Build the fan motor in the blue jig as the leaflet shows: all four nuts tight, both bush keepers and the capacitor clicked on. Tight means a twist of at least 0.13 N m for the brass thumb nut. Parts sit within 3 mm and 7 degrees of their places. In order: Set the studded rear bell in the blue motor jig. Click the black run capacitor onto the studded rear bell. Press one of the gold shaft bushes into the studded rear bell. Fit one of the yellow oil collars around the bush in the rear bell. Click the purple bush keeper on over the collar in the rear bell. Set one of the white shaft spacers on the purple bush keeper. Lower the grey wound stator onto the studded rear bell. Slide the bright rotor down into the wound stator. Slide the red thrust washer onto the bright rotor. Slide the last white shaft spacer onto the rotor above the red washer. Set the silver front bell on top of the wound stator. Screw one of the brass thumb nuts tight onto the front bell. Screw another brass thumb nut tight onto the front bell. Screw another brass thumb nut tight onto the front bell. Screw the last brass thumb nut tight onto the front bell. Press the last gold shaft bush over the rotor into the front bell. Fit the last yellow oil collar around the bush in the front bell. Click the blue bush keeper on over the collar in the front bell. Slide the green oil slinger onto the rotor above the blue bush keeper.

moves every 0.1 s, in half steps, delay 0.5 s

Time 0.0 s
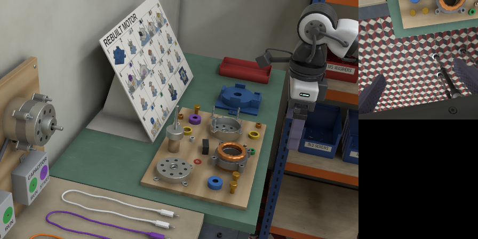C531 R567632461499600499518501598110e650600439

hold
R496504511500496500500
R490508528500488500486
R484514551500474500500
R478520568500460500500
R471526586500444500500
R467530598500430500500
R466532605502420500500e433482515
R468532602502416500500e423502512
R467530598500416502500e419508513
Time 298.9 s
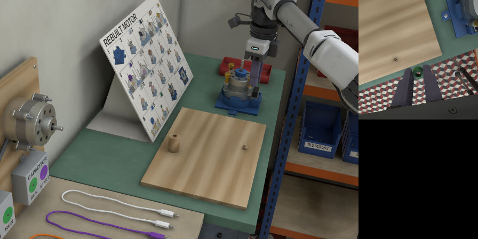C531 R559641536499600499542501591017e598602455

R498502577
R498504561
R498510541
R500514524e483516519
R500512510e487518508
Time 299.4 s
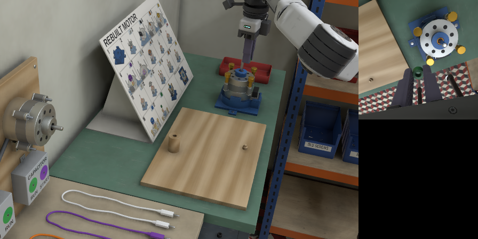C531 R558640566500600499542501591017e580593478

hold
hold
hold
R500506498
R500512498
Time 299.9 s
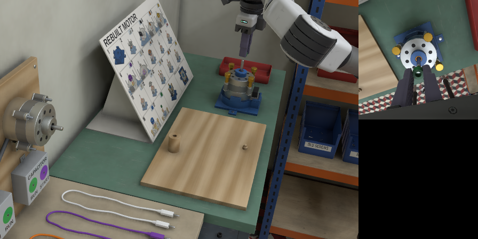C531 R557642579499600500542500591017e573593490

R500516498
R500520500
R500524500
R500530500
R500532500
R500532500
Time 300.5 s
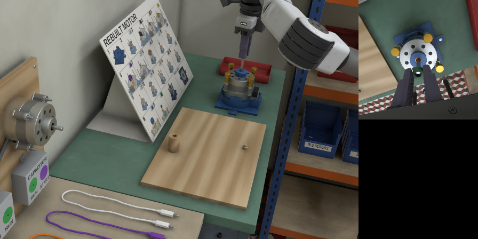C531 R557644578499600500542500591017e572595490

R500524500
R500516500
R500508500
R500504500
hold
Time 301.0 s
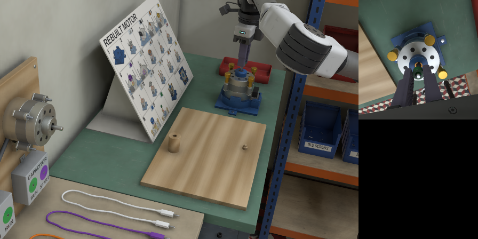C531 R557650578499600500542500591017e571598490

hold
R500500500500500500510
R500500500500500500508
hold
hold
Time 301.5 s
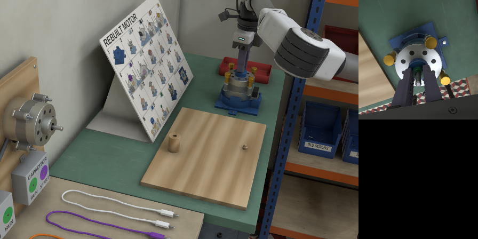C531 R557654578499600500542500591017e571600489

hold
hold
hold
hold
R500486500
R500468500
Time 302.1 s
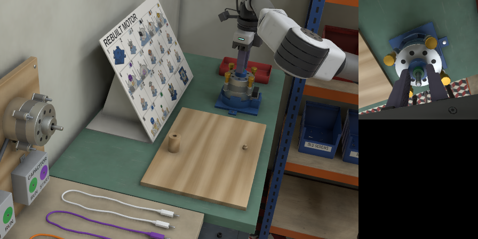C531 R557654578499600500542500591025e571600489

R500448500
R502436498500500500540
R504428497500500500540
R511428494500500500540
R523444490500500500540
R532466487500500500540
R532488487500500498540
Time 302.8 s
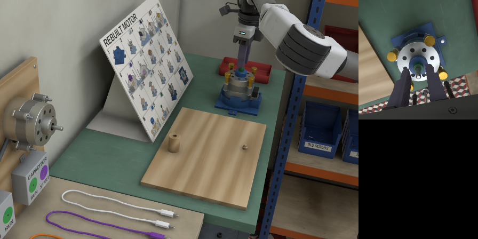C531 R557648578499600500542500591025e572597490

R526500488500500498540
R517506491500500500540
R506504497500500500531
hold
hold
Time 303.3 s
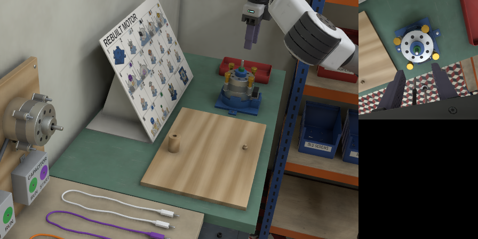C531 R562633576499600500542500591050e575591489

hold
hold
hold
hold
hold
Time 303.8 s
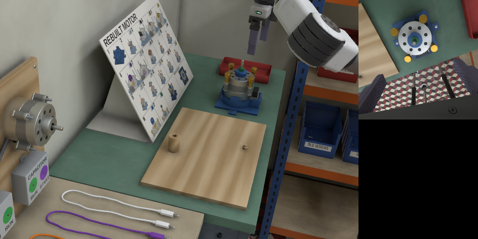C531 R565633575499600500542500591110e576591487

hold
hold
hold
hold
hold
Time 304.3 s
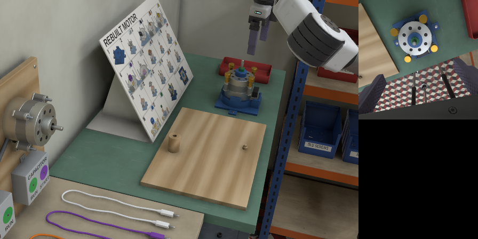C531 R565634575499600500542500591110e576591487

hold
hold
hold
hold
hold
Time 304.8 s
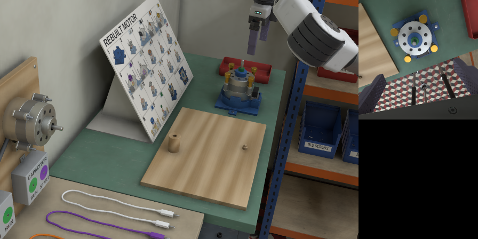C531 R565633575499600500542500591110e576591487

done
